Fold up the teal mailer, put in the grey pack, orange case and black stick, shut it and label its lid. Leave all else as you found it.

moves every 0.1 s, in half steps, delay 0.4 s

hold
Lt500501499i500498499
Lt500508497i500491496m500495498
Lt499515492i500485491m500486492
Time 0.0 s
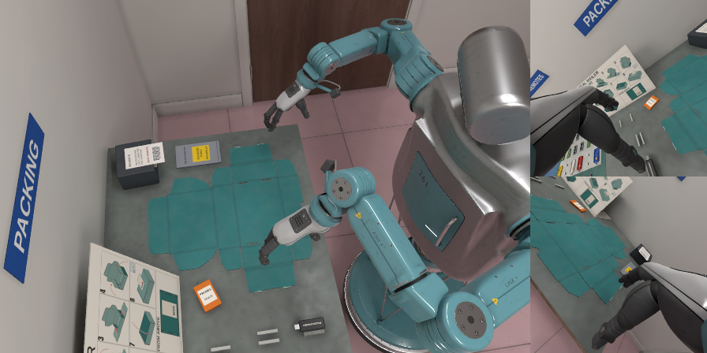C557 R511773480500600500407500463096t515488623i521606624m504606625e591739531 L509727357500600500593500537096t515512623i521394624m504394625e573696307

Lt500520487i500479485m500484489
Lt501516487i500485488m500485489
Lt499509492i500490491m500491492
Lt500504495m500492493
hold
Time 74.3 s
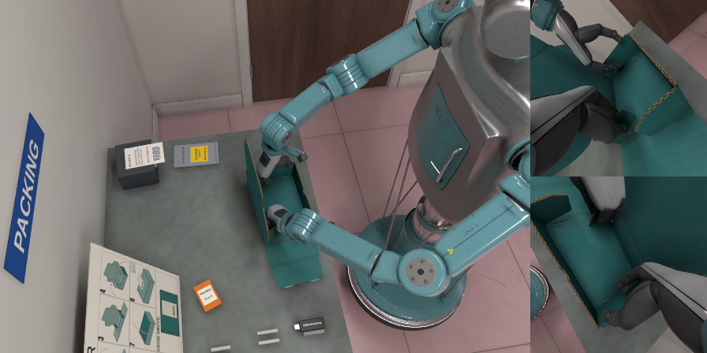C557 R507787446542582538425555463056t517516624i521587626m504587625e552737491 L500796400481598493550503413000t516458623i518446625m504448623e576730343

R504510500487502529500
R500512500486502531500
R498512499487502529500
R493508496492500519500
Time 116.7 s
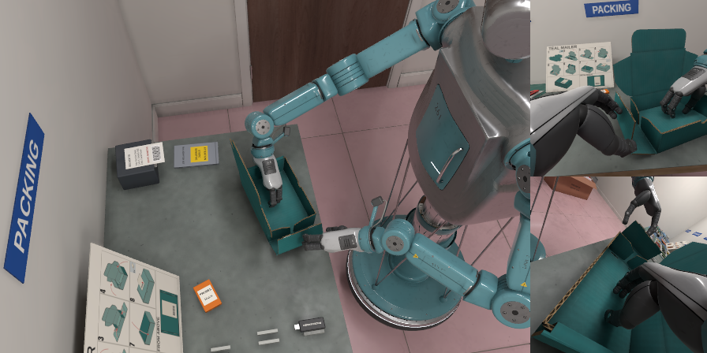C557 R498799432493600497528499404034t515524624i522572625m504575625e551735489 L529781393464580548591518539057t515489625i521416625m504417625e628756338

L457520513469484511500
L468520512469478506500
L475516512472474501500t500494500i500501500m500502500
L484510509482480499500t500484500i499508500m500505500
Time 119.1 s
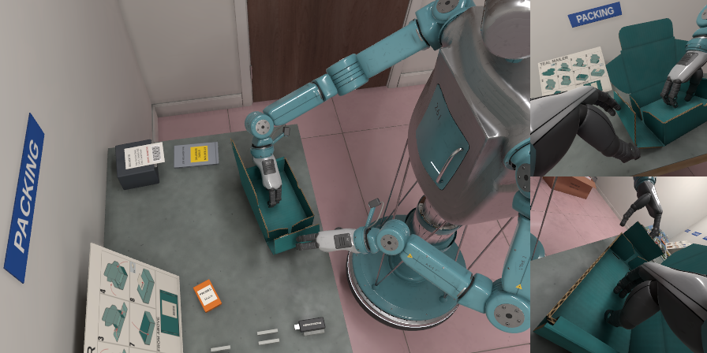C557 R498799432493600497528499404035t515523624i521573625m504575625e551735489 L528785387466581547593521531074t515498625i521408625m504409625e628751331

L502514476514494496500
hold
hold
L497502501
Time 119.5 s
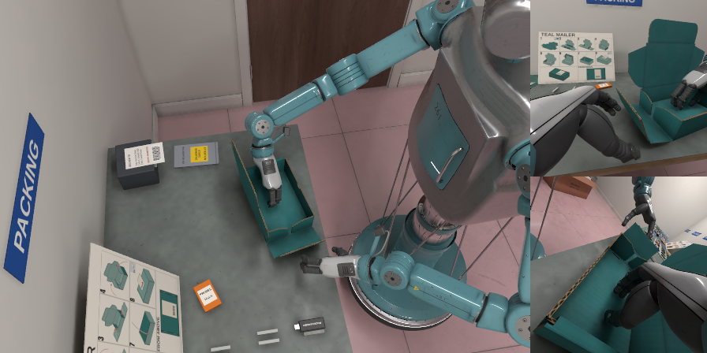C557 R498799432493600497528499404035t515523624i521573625m504575625e551735489 L531789377468571563592509537074t515498625i521409625m504409625e632745323

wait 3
L499504502
hold
L498502499
hold
L494506503502498501500t500498500i500502500m500502500
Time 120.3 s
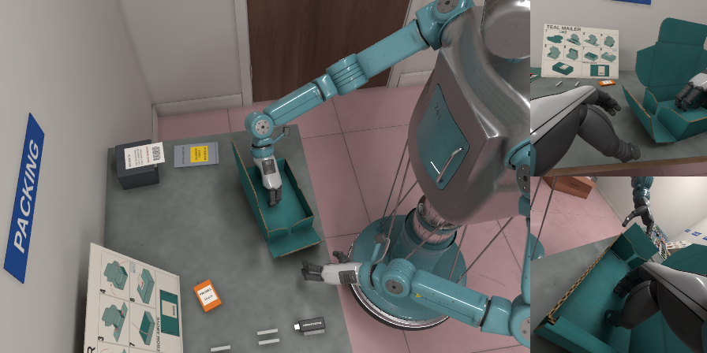C557 R498799432493600497528499404035t515523624i521573625m504575625e551735489 L531790376468570564592507539074t515498625i521409625m504409625e633745323

L478522515505486507500t500497500i500504500
L464536528507474513500t500490500i500508500m500504500
L460538536506472514500t500497500i500502500
L465528540502476513500t500493500i500505500m500504500e507562617
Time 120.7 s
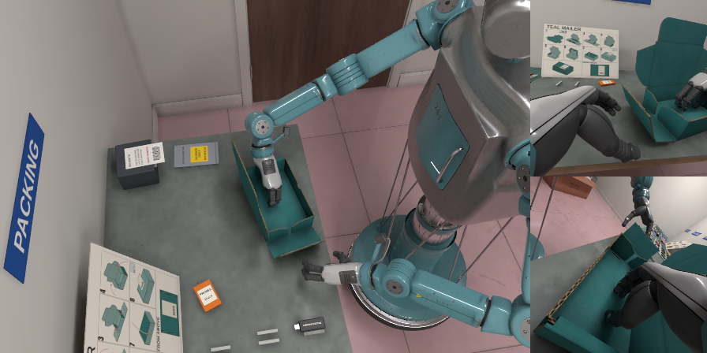C557 R498799432493600497528499404035t515523624i521573625m504575625e551735489 L531790376467569564592507539074t515498625i521409625m504409625e633746324

L472500539487488507500t500502500i500498500m500501500
L480472537475498500500m500499500
L484458534466502495500t500504500
L486462534464504492500m500499500
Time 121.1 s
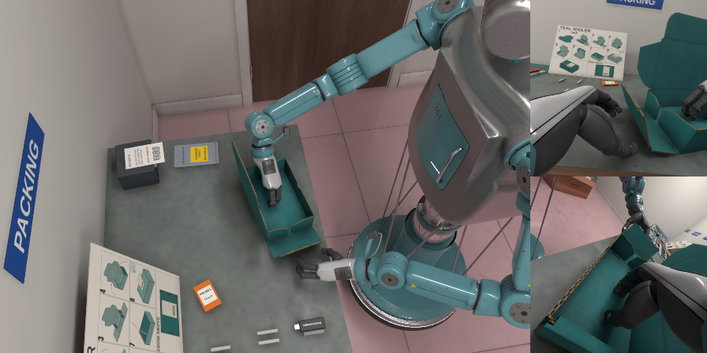C557 R498799432493600497528499404035t515523624i521573625m504575625e551735489 L524796382452563561584513553063t515491625i521415625m504413625e636760346

L486470535463504494500t501503499i500499500
L486476535463504494500
L486480538463506494500
L485484540463510494500
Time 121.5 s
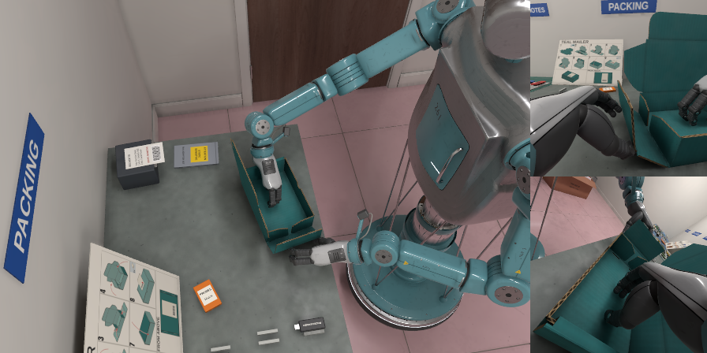C557 R498799432493600497528499404035t515523624i521573625m504575625e551735489 L520791388451574546583523552065t514493625i521414625m504413625e631763352

L484490542464512494500e450498516
L484494539469512495500t502501500
L488498523481508497500
Lt503500501
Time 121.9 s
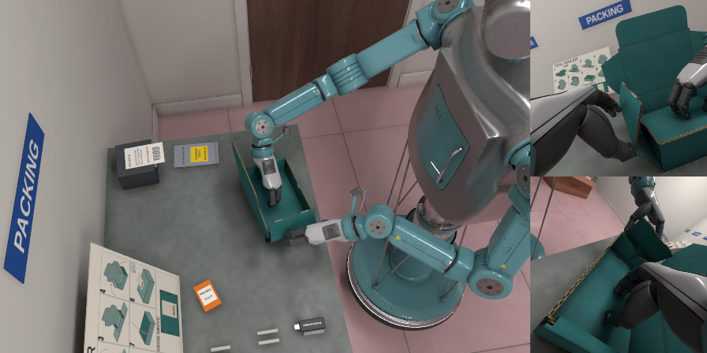C557 R498799432493600497528499404035t515523624i521573625m504575625e551735489 L518786396457587523586533538067t514494624i521412625m504413625e622764358

L497502501
hold
L496504503500502496500
R503534511504500500500 L491508504499510486500
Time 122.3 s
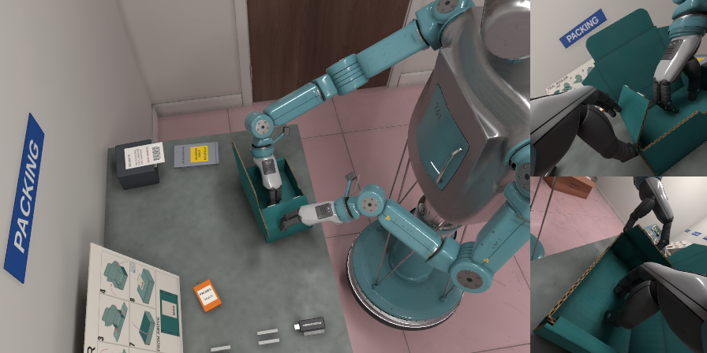C557 R498799432493600497528499404035t515523624i521573625m504575625e551735489 L516785401460591512589536528067t514495624i521412625m504413625e616763360

L487510507496520478500
R505536512 L487510511495528479500t503500500
L490510515492532485500
L493512517484526483500
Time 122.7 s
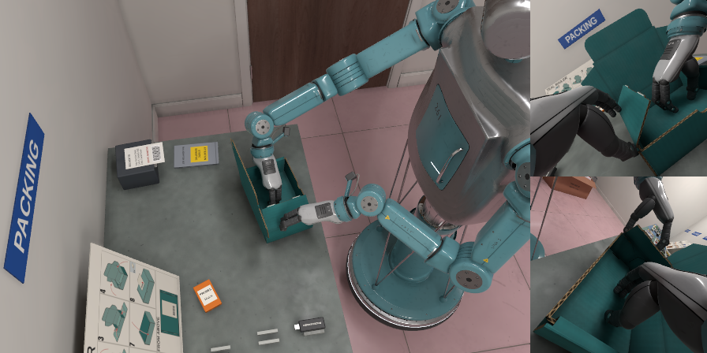C557 R498799432493600497528499404035t515523624i521573625m504575625e551735489 L516785401462592513590534527067t515494625i521412625m504413625e614763359

L491516520476518478500t499499500i501501501
L492520523470512475500m502498502
L495524522471514473500m504497503
R502536513 L497528523474520472500t499500500i501501500m505495503
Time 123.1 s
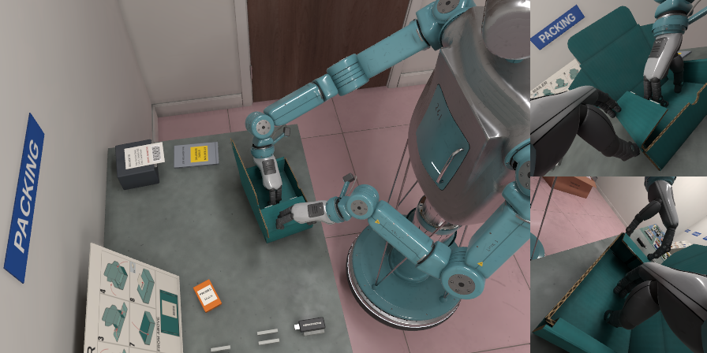C557 R498799432492600497528499404036t515522624i521572625m504575625e551735489 L515785401475596513597524508066t517494625i520412625m502414624e606759354

L499532522479524471500i500501500m506494504
L500538513483524464500m506495504
L503546506487524461500
L511556501491530466500i501501500m504496504
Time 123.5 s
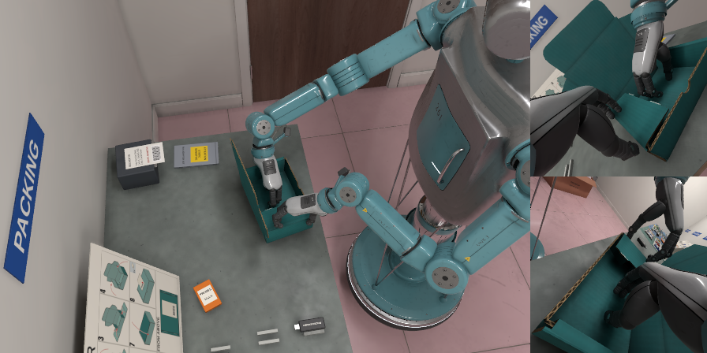C557 R498799432492600497528499404036t515522624i521572625m504575625e551735489 L514785403490599491599510495065t516494625i522413626m501415623e595755358

L520568497495532472500m504495504
L524576490495524475500
L522582485496508473500i501502500
R494506499501500498500 L492504498501498498500t500501500i501501500m504498505
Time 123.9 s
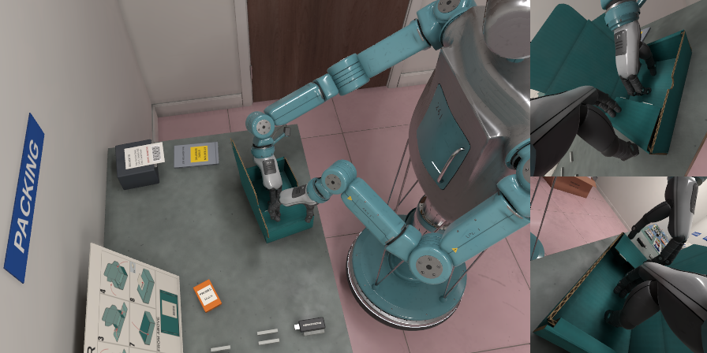C557 R498799432492600497528499404035t515523624i521573625m504575625e551735489 L513784406501598482598496480066t515494625i520412626m504413624e587750360

hold
R494506499500500500500 Li500499500
Lm501501501
Lm500501500
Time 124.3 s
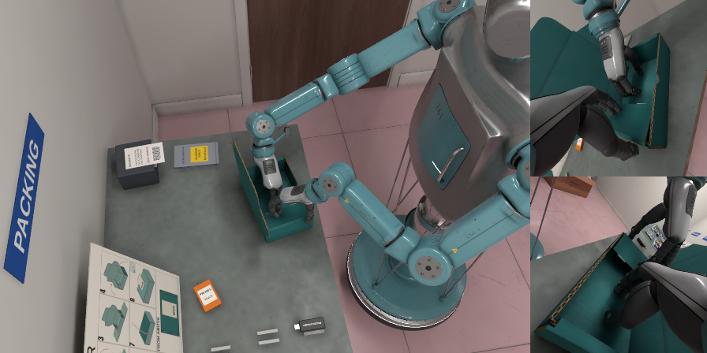C557 R498799432492600497528499404035t514523624i520573625m504575625e551735489 L513785406498598481594495468068t515494625i521413625m504409623e588751358

Lt500499500i500501500m497497498
Rt499498500 Lm496503497
R501512503 L498510499502502496500t501495500i500503500m497495498
R501518503 L496518500504504493500t501493500i500504500m498496499
